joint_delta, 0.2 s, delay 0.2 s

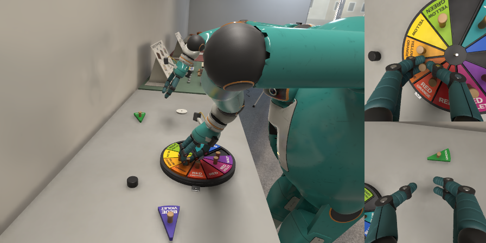R joints 72 78 -69 113 -110 59 -43, 516 -280 148, 46 9 -88, 19 -98 -1, 32, tips 0 -25 145, 12 24 146, -12 24 146. L joints 94 43 -106 125 -138 63 -28, 393 58 45, 43 -13 -89, -78 -55 -29, 4, tips 0 10 145, 12 -8 146, -12 -14 147. Torso joints 487. Base. Camera 377 701 460, 6 -91 -41, -99 -9 5

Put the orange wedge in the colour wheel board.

R500500500500500500500501t500500500i500501500m500500500 L487521503497495464492497t500498499i500500499m500504499 B500500500
